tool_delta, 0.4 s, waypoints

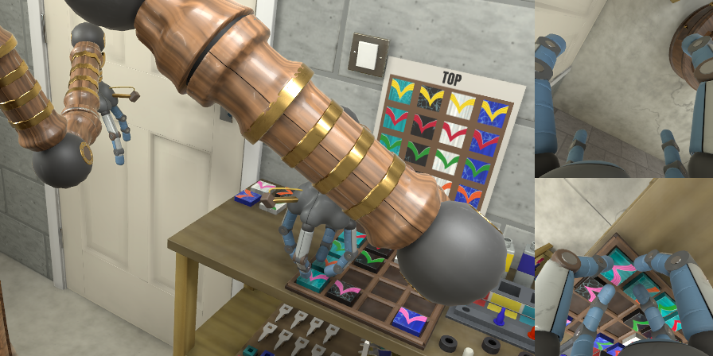R 153 610 884, 0 100 0, 51 0 86, 48, tips 0 -34 179, 33 0 179, 0 34 179, -33 0 179. L -406 606 1334, 0 100 0, 79 0 -62, 195, tips 0 110 179, 110 0 179, 0 -110 179, -110 0 179. Base. Camera 1461, 4 44 90, 100 -10 0

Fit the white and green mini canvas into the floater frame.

R612612486500500501501t500500500i500500500m500500500r500500500 L500499501500500500500 B500500500
